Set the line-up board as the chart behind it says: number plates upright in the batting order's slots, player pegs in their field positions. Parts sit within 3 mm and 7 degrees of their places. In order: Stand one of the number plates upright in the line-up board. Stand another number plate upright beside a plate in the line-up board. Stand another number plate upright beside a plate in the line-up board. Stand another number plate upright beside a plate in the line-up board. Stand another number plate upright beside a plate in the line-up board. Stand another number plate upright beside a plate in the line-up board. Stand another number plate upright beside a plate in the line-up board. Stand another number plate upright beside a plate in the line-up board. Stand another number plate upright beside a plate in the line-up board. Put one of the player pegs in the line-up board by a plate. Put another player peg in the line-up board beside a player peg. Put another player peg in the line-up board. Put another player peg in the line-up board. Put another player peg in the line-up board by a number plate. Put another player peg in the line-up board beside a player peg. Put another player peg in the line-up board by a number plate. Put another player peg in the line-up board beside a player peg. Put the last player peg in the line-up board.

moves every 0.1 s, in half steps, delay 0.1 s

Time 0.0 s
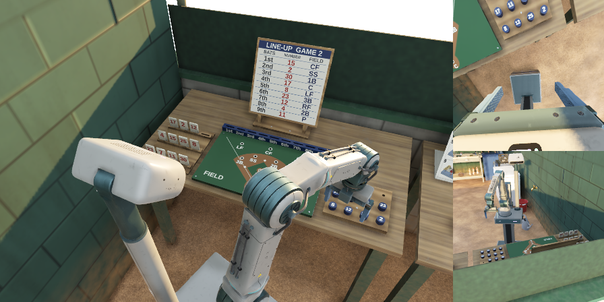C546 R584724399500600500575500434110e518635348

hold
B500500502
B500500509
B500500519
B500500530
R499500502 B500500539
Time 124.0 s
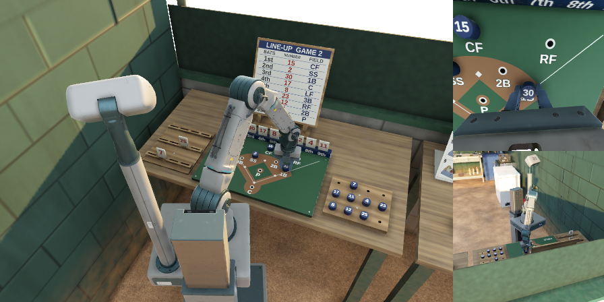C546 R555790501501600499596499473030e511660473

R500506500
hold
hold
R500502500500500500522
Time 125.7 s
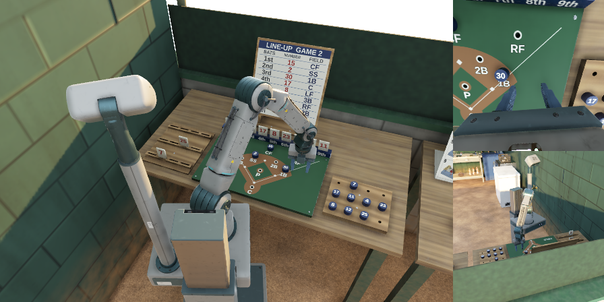C546 R571781489500600498596499473052e516657465

R593502428
R592502429494500501500
R589502430
R578506439e546530485
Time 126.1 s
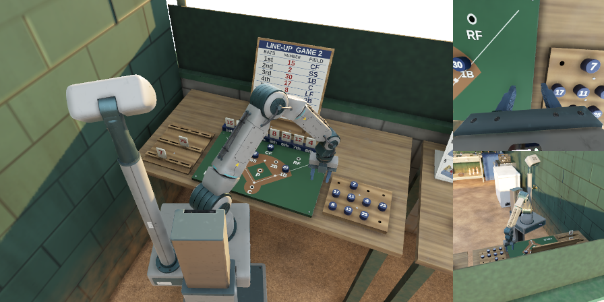C546 R587781476499600495596499473052e528662460

R563506451497500501500e538528490
R540510469
R523512484
R509508494
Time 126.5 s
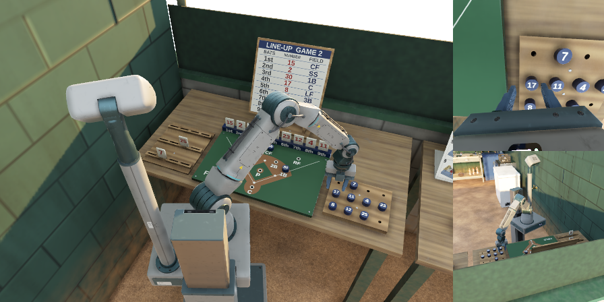C546 R602782465498600493596500473052e537667457

hold
hold
hold
hold
R500506500
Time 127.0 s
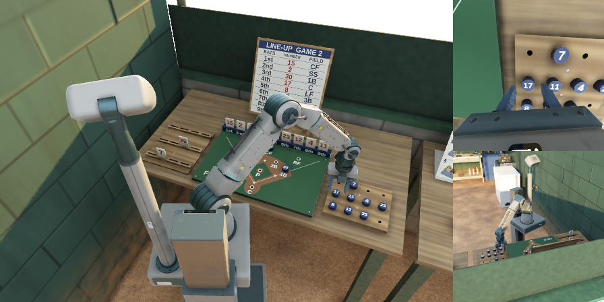C546 R604784463499600492596499473052e538668457

R499516502500500500497
R499526502
R499532502
R498528499
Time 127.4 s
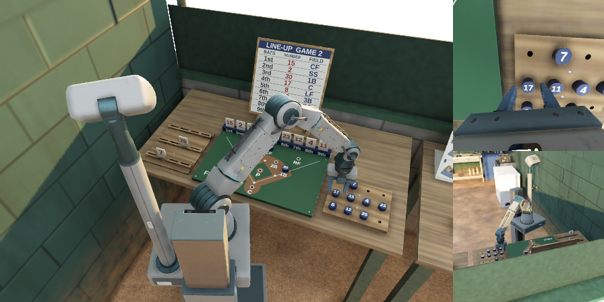C546 R604786464499600492596499474049e539669458

R498518499
R500508500
R500502500
hold
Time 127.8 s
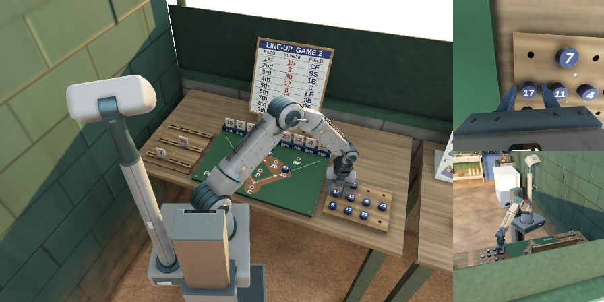C546 R603790464499600492596499474049e540672458

R501498498501500498460
R500500500501500498460
R500500500500500500468
hold
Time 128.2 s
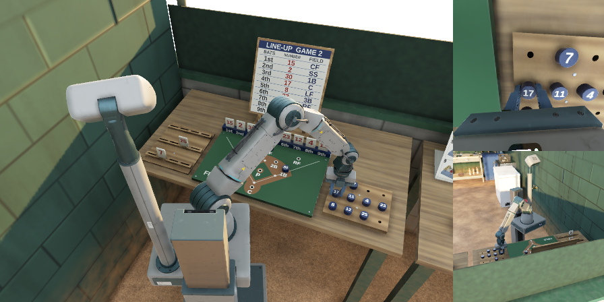C546 R603791463499600493596499474030e540671458

R500498500
R498486499
R497470501
R486446503
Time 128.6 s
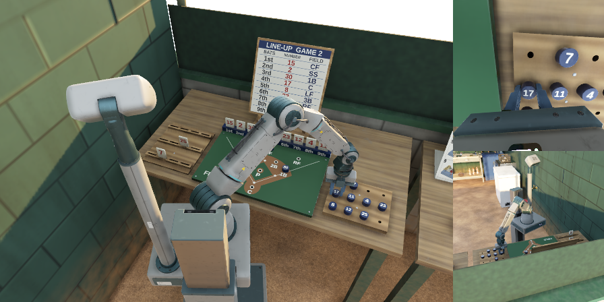C546 R603790464499600493596499474030e540671458

R469434506
R437444510
R405470515
R387492517
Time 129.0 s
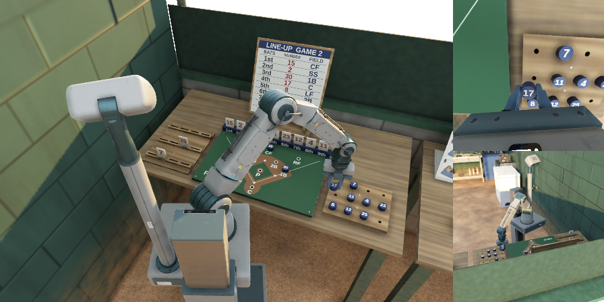C546 R600780464499600493596499473030e532662456

R384498518
R384500518
R386500519
R386500519
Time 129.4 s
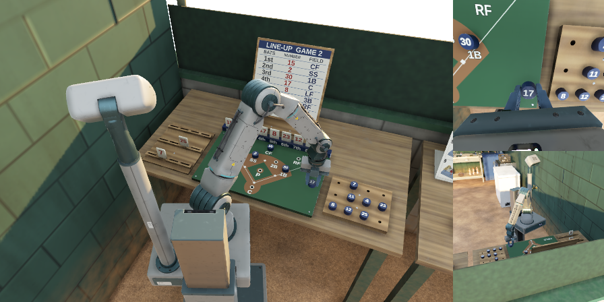C546 R575778468499600493596499473030e518653456

R387500517
R387500517
R387500517e435476499
R386500519
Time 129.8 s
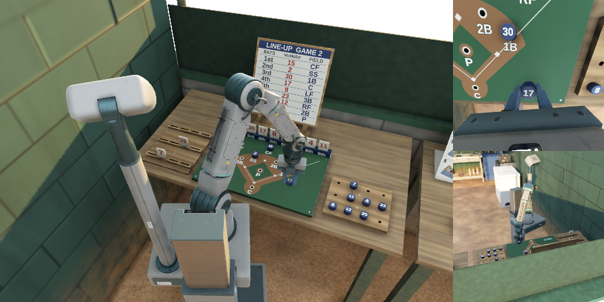C546 R552778472499600493596499473030e506647456

R386500519
R387502517
R392508516
R413522514
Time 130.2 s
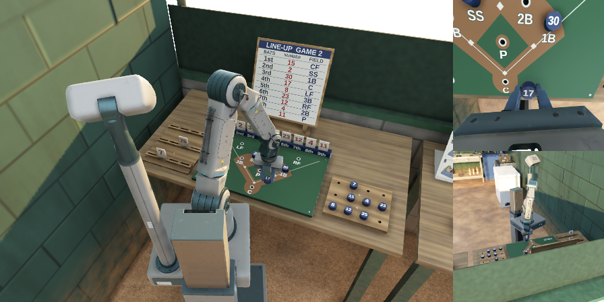C546 R529778476500600493596498473030e493642455

R442536511
R472538505
R490530500
R500516500
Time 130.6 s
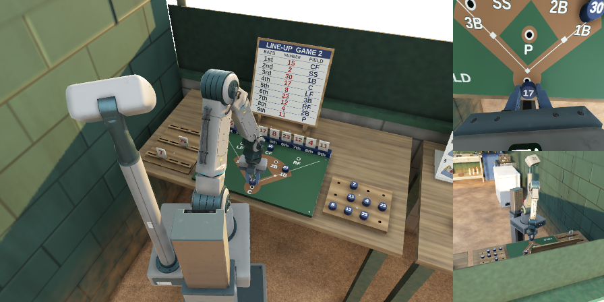C546 R516783478499600493596499473030e489644459

hold
hold
R500498500
hold
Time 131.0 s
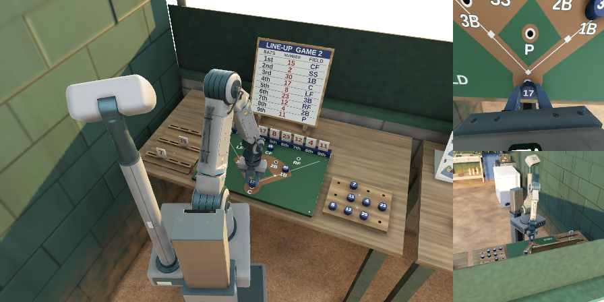C546 R516786478499600493596499473030e491645461

hold
hold
R500502500
R498504503
R498506503
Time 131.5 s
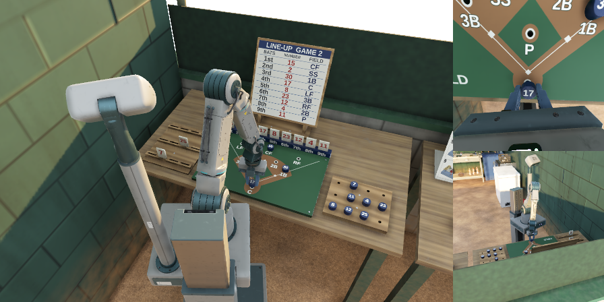C546 R516786478499600493596499473030e491645461

R498508503
R500510500
R500512500
R500512500
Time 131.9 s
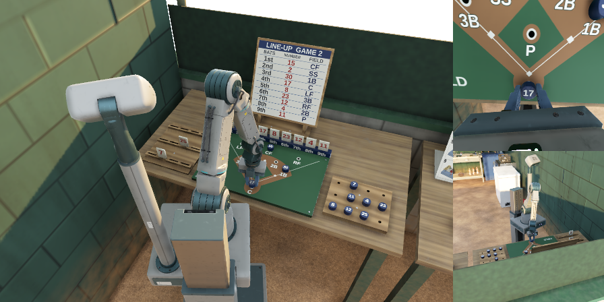C546 R515788478499600493596499473030e492646462

R500512500
R500512500
R500512500
hold
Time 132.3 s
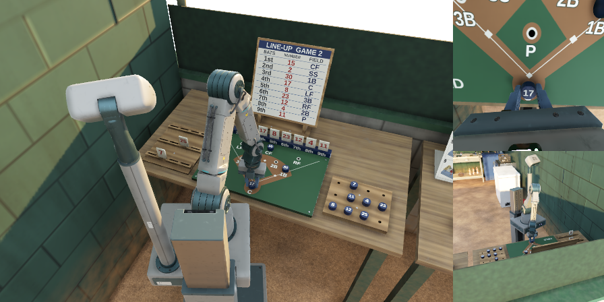C546 R515790478499600493596499473030e493648464

hold
hold
R500500500500500500522
hold
hold
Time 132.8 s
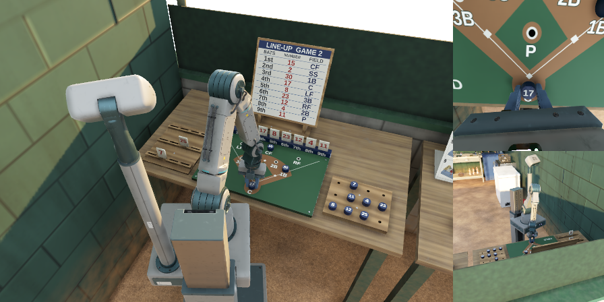C546 R515791478499600493596499473041e494648465

hold
R500496500
R500484500
R506470499
R523452491
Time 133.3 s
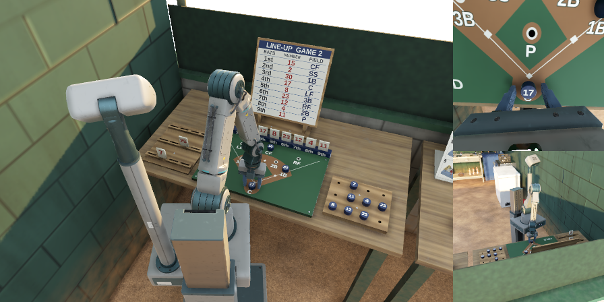C546 R515790479499600493596499473052e493648464

R546444483
R575460471502500501500
R598486463
R611502457503502499500
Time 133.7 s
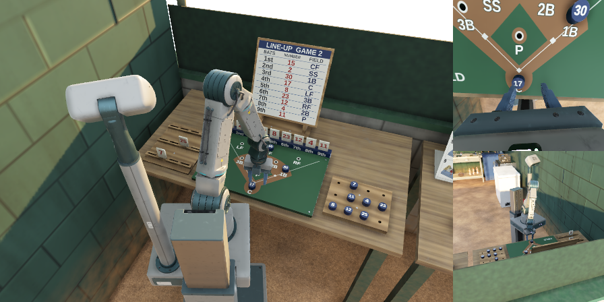C546 R523780475499600494596499474052e493643455

R613504458
R611502457504500498500
R612502460
R612502460504500498500
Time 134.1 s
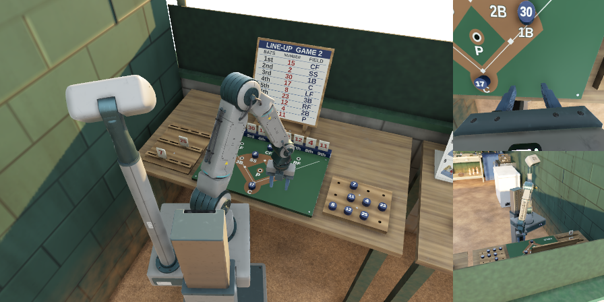C546 R546781467499600495596500473052e506645453

R612502460e560524490
R611502457504500498500
R611504457
R610504459504500498500
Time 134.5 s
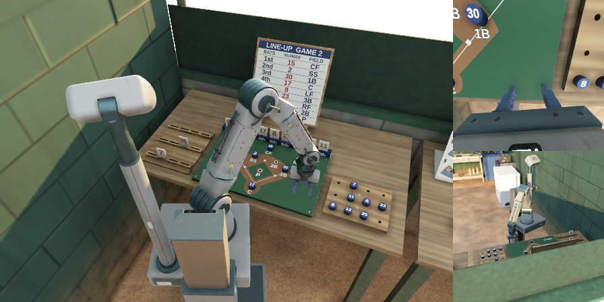C546 R568781458499600498596500473052e519650450

R606504461
R594504465
R575506471501500498500
R550510481
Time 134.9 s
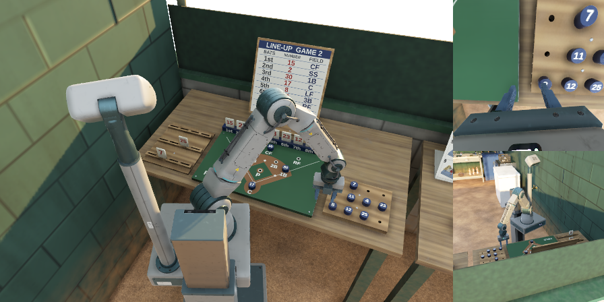C546 R587782451500600499596500473052e532656446

R528512490
hold
R503502499
hold
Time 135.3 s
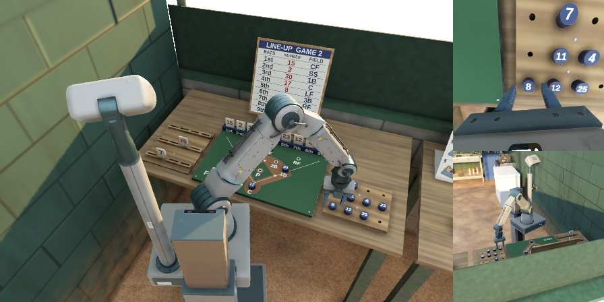C546 R596784448500600500596500473052e537660444

hold
hold
R500506500
R500514500500500500497
R501524498
